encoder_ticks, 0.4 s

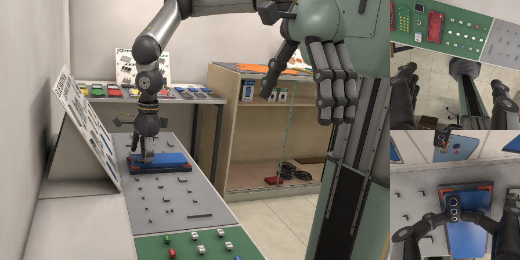R joints 81 50 -113 100 -60 -11 -122, 474 -288 895, 1 1 -100, -15 -99 -1, 16, tips 0 -19 129, 23 91 139, 0 15 131, -23 92 138. L joints 138 40 -126 131 -65 24 -95, 408 197 1191, 0 0 -100, 0 -100 0, 126, tips 0 76 145, 23 -74 147, 0 -74 147, -23 -74 147. Torso joints 880. Base. Camera 769 556 1282, -45 -84 -30, -89 44 9
2971,2611,760,3185,1360,1926,656,16,0,-19,129,23,91,139,0,15,131,-23,92,138,3614,2507,612,3543,1305,2325,968,126,0,76,145,23,-74,147,0,-74,147,-23,-74,147,880,0,0,2048

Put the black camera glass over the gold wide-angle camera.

2970,2612,760,3184,1361,1925,655,19,0,-20,129,23,91,139,0,16,131,-23,92,138,3614,2507,612,3543,1305,2325,968,126,0,76,145,23,-74,147,0,-74,147,-23,-74,147,880,0,0,2048
